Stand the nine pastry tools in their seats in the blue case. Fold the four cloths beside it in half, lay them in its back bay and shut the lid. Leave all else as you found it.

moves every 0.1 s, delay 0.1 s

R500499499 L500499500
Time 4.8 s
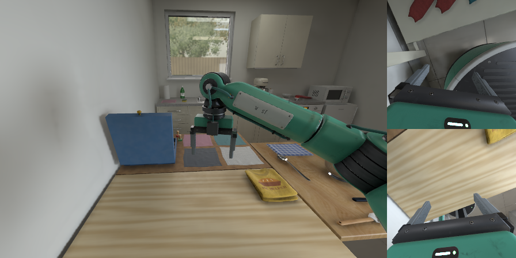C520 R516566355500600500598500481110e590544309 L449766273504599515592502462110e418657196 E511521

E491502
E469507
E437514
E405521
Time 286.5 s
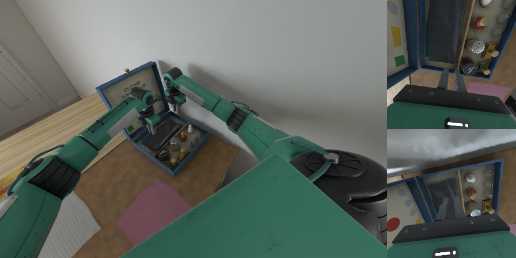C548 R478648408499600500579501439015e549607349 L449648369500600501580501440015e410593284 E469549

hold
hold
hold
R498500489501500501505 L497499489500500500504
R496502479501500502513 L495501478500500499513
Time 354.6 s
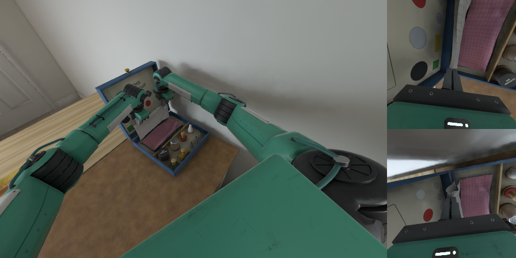C548 R456648423484597518578524442003e536598352 L428649385481597515577524441002e413589287 E469549

hold
hold
hold
hold
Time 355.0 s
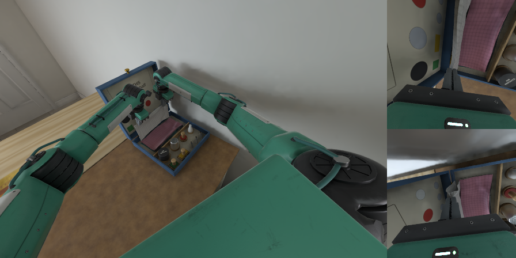C548 R456648423484597518578524442003e536598353 L428649385481597515577524441002e413589287 E469549

R502499497 L501499497
R504500495 L504500495
R507501494 L506501493
R509501493 L508502492e500500500
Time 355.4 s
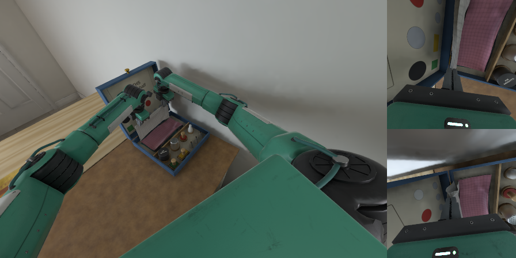C548 R458649422484597518578524442003e539599352 L429649383481597515577524441002e413590286 E469549

R510503492e508508497 L509503491
R510505491 L510505491
R509508492 L509509492
R507510493 L507510493
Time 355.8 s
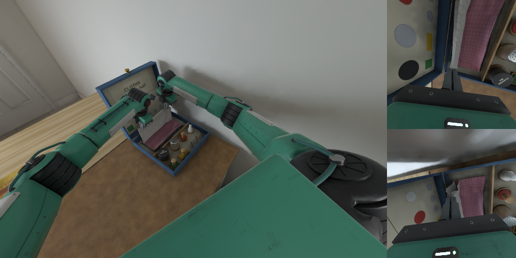C548 R462651420484597518578524442003e543602352 L433652381480597515577524441002e412591285 E469549

R507512493 L507511493
R507511493 L507512493
R507511493 L507511493
R507511493 L507511493
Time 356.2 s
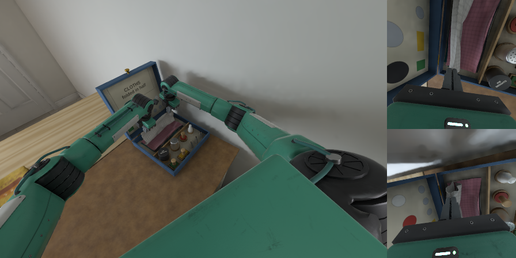C548 R465657417484597518578524442003e548605350 L436657379480597515577524441002e412595284 E469549

R507511493499500499500 L507511492499499499500
R508511493 L508511492
R508511493499500499500 L508511493499500499500
R508511493 L508511493
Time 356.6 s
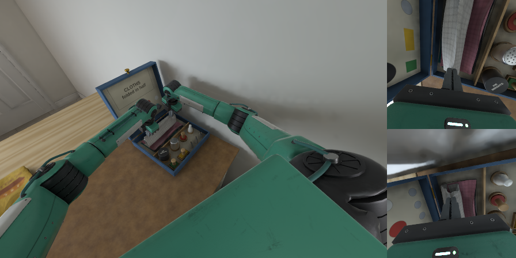C548 R469663414485597517578522441003e552608349 L440663376482597513577523441002e414599283 E469549

R507510493499499499500 L507511493500500498500
R507510493498499499500 L507511493500500498500
R508511493498500499500 L507511493499500498500
R509512493498500498500 L508511493498500498500
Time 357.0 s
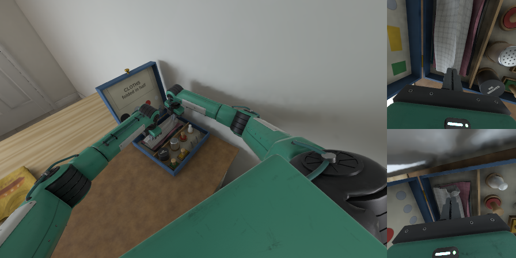C548 R471668412486598515579520442003e554609348 L443668374484598512578520441002e414601282 E469549

R508511493498500498500 L508511493498500498500
R508510493498500498500 L507510492499500498500
R507510493498500498500e498506496 L506510492499500498500
R506509494498500498500 L506509493498500498500
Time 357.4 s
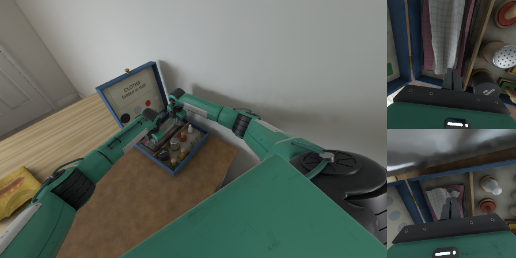C548 R475674409489599511579516441003e555612346 L447674371487599510578516440002e417605281 E469549

R505507495 L505507495498500498500
R504505496499500499500 L504505496499500498500
R503503496499500499500 L503504496
R502501497499500499500 L502502497
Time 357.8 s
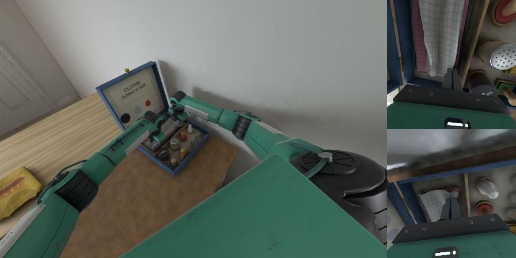C548 R477677408491599509579513441003e556613346 L449677369490599508579513440002e418606280 E469549

R501500498
hold
L500499498
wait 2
R499496500 L499496499
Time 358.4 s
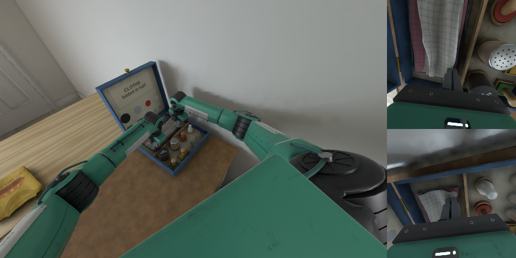C548 R478677408491599508579512440003e556613346 L449677369490599508579513440002e418607280 E469549

R498493500501500501500 L497494500
R496490501502500501500 L496491501501500501500
R495488502502500501500 L495488502502500502500
R494485503502500502500 L494485503502500502500
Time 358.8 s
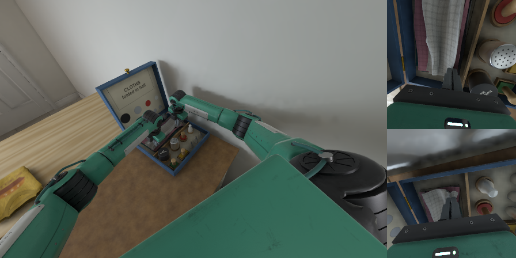C548 R476674409490599510579514441003e556612346 L448674370488599509578515440002e417605281 E469549

R493484504502500502500 L492484503501500502500
R492484504503500502500 L492484504501500502500
R492485504 L492485504502500502500e497489505
R493484504502500501500 L492484504502500502500
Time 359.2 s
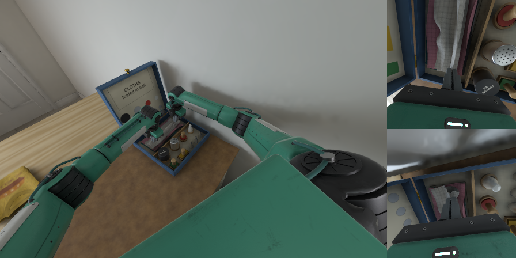C548 R473668411487598513579518441003e555610348 L444668372485598511578519440002e414602282 E469549

R492483504502500501500 L492483504501500502500
R492484504502500501500 L492485504501500502500
R492485504502500502500 L492485504502500502500
R493484505502500502500 L492484504502500502500
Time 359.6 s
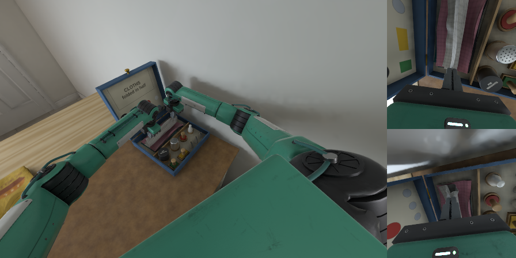C548 R470662413485598516578521442003e553608349 L441662375483598513577522440002e413599283 E469549

R493484504502500501500 L492484504
R492484504502500501500 L492484504501500501500
R492485504 L492485504501500502500
R492484504502500502500e489497502 L492485503501500502500
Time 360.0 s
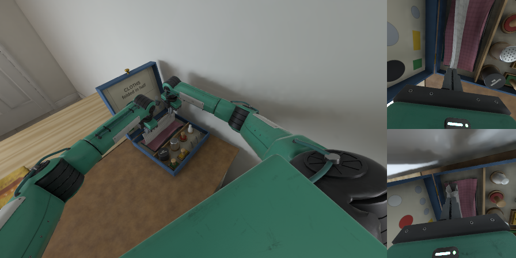C548 R467655416483597518578524442003e551605350 L438655377481597515577524441002e412596284 E469549

R492484504502500502500 L492485503502500502500
R492485504502500502500 L492484504502500502500
R492484504502500502500 L492484504502500502500
R492484504502500502500 L492485504502500503500
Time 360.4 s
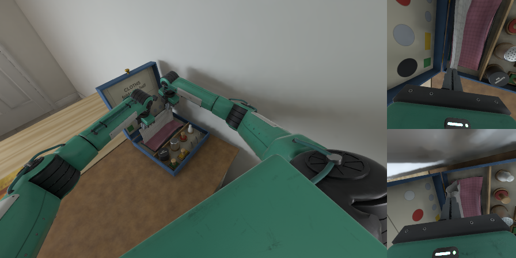C548 R463648419480596521577528443003e548603351 L434648380478596517576528441002e410592285 E469549

R492486505502500502500 L491486505502500503500
R491489505502500503500 L491489505502500502500
R490491505 L491492505502499502500
R491494504501500502500 L491495504501499502500
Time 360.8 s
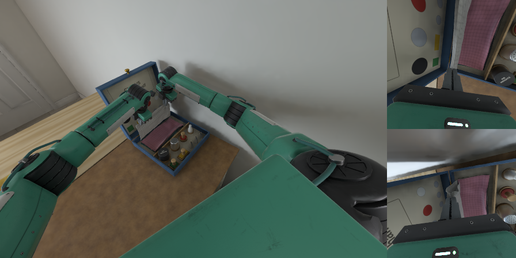C548 R459644421477595523576532444003e546601352 L431644382474595519575532442002e410589285 E469549

R493496503 L493496503501500502500
R496497503501500501500 L495497502
R497498501 L496497501
R498498499
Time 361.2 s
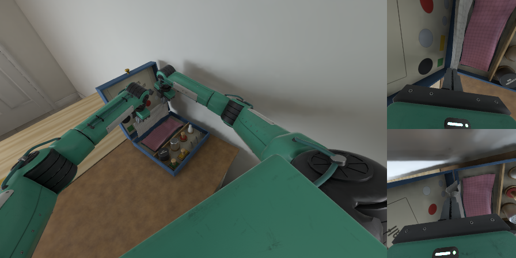C548 R457643423476594524576534444003e544600352 L428643384472594520575534443002e410588286 E469549

R499498499501500500500
hold
hold
hold
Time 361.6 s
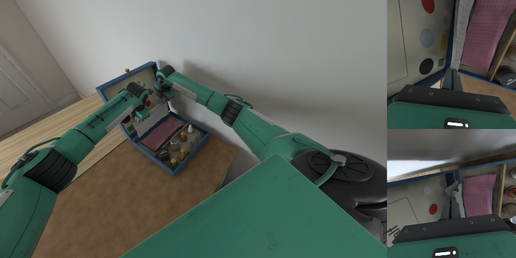C548 R456643423476594524576534444003e543600352 L428643385472594520575534443002e410588286 E469549

hold
hold
hold
hold
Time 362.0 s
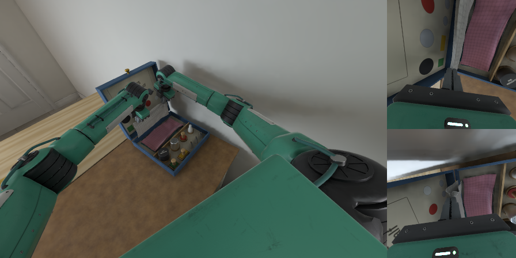C548 R456643423476594524576534444003e543600352 L428643385472594520575534443002e410588286 E469549

hold
hold
hold
hold
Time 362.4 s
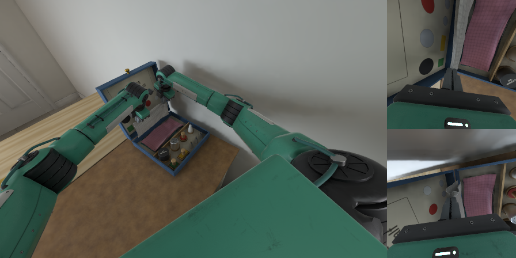C548 R457643423476594524576534444003e543600352 L428643385472594520575534443002e410588286 E469549

hold
R498498499501500501500 L499499499501500501500
R497498500501500502500 L498499500502500502500
R497499501502500502500 L496499501502500502500
R496499501503500503500 L495498502502500503500
R495498502503500504500 L494498502503500504500
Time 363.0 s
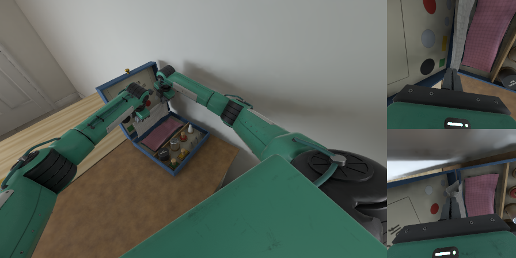C548 R456643424473593526575537445003e543600352 L427643385470593522574537443002e410588286 E469549

R495498502503500504500 L495498502503500504500
R494498502503500503500 L495498502503500503500
R494498502503500503500 L494498502503500503500
R494498502503500504500 L494499502503500504500
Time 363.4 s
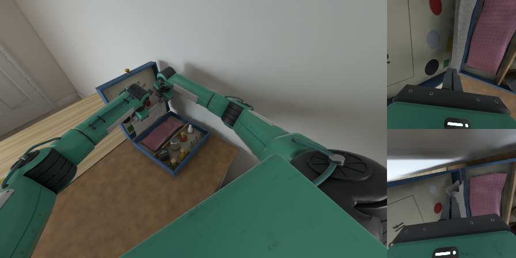C548 R453643426468590530572544447003e544602352 L425643387465590526571544445002e410587286 E469549

R495499502503500504500 L494499502503500504500
R495498503503500504500 L495498502503500504500
R495498503503500504500 L494498502503500504500
R494498502502500504500 L495498502503500504500
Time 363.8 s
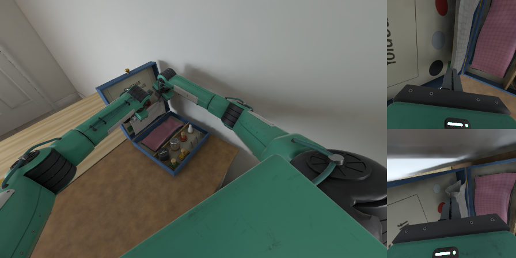C548 R451643428463586534570550449003e544603351 L422643389460586530568550447002e410587286 E469549

R495498502502499503500 L495498502503500503500
R496498501502499503500 L496499501502500502500
R497498500502500502500 L496499500502500502500
R498498500502500501500 L498499500
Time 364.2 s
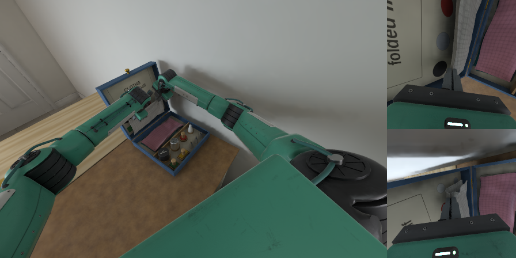C548 R449643429459584535568554451003e544604351 L420643390456584532566554449002e410587286 E469549

R498498499501500501500 L499499499501500501500
hold
R500499498
L499498498
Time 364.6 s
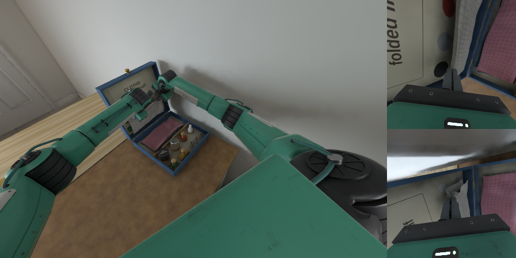C548 R448642429458583537567556451003e544604351 L420643391455583534565556450002e410588286 E469549

hold
hold
hold
hold
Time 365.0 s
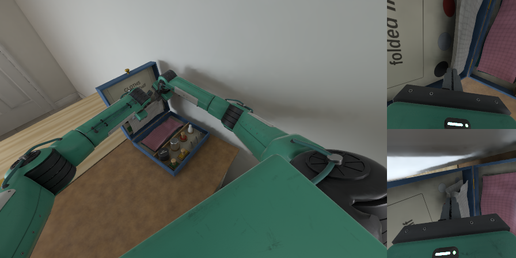C548 R448642429458583537567556451003e544604351 L420643391455583534565556450002e410587286 E469549

hold
hold
hold
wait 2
R500500498 L501501498
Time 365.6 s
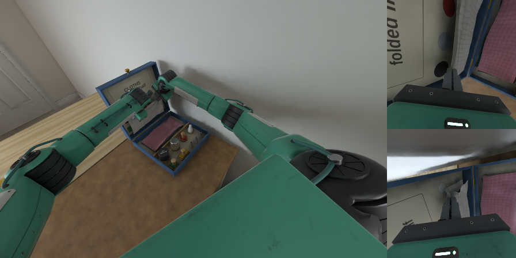C548 R448642429458583537567556451003e544604351 L420643391455583534565556450002e410587286 E469549

R501502497500500499500 L501502497499500499500e504498503
R503505497 L502504496
R504506496499500499500 L503505496499500499500
R505506495498500498500 L505508495499500498500
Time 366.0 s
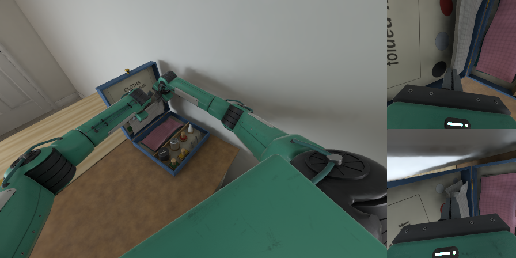C548 R449645428459584536568555451003e545605350 L421645390456584532566555449002e410587286 E469549

R506506494498500497500 L506507494498500497500
R507506493498500497500 L507506492498500497500
R508505492498500497500 L508505492498500497500
R509504492498500497500 L508505492498500497500
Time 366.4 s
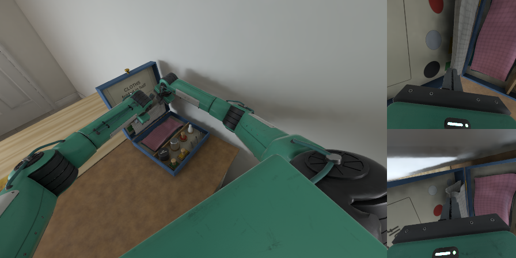C548 R452648426462587533570550449003e546605350 L424648387460587530569550447002e410589285 E469549

R509504493498500497500e499503498 L509504492498500497500
R508504493498501497500 L508504492498500497500
R506504493498500497500 L507504493498500497500
R506503494498500497500 L505503494498500497500
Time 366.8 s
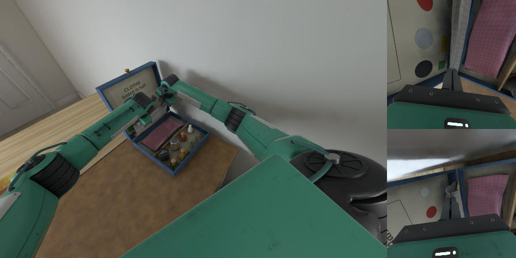C548 R455650424466589531572546447003e548606349 L427650385463589527570546446002e410591285 E469549

R505501495 L504501495
R503500496499500499500 L503500496499500499500
R502500497 L502500497
R500499498500500499500
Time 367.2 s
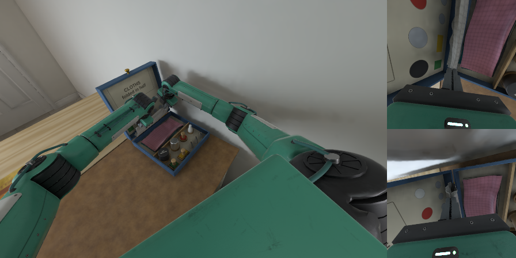C548 R457651423468590529573543446003e549607349 L429651384466590525572543445002e411592285 E469549

hold
hold
hold
L500499498
R501500497 L501501497500500499500
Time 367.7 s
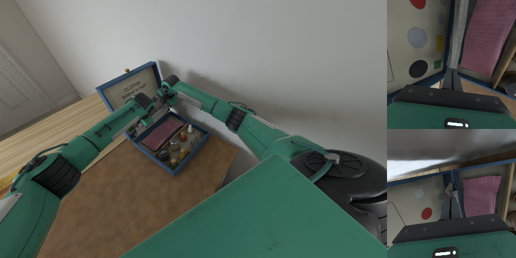C548 R457651422469591529573542446003e549606350 L429652384466590525572543445002e411592285 E469549

R503502496500500499500 L502503496
R505505495499500498500 L504504495499500498500
R506506495498500498500 L506506494498500498500
R507508494498500498500 L507509493498500498500
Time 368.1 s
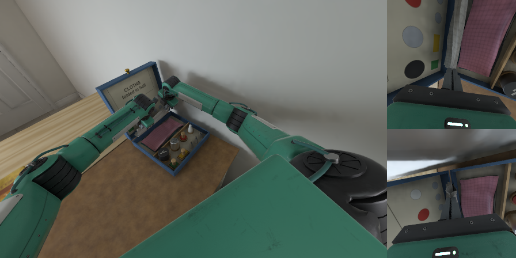C548 R459654421471592527574540446003e550607349 L431654382468592524573540444002e411593284 E469549

R508510493498500497500 L508510492498500497500
R509510492498500497500 L508509492498500497500
R509510492498501497500 L508510492498500497500
R509510492498501497500 L508510492498500497500
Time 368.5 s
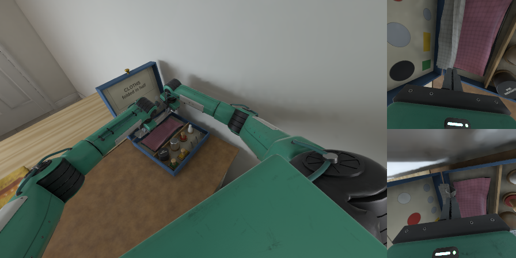C548 R463659418475594524575535444003e552608348 L435659380472594521574535443002e412596283 E469549

R508509493498500497500 L508510492498500497500
R508509493498500496500 L508509493498500496500
R509510492497500496500 L509510492498500496500
R509510492497500497500 L509510492497500497500
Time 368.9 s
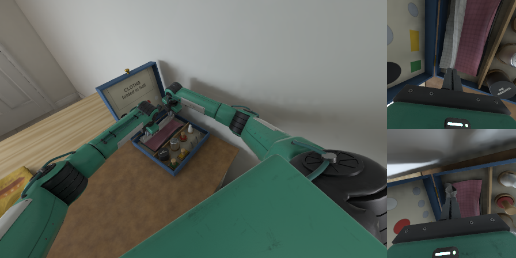C548 R466663416479595522576530443003e553609348 L438663377476595518576530442002e413599283 E469549

R509509492498500497500 L509509492497500497500
R509509492498500497500 L508509492498500497500
R508509493497500497500 L508510492498500497500
R508509493497500497500 L508510492498500496500
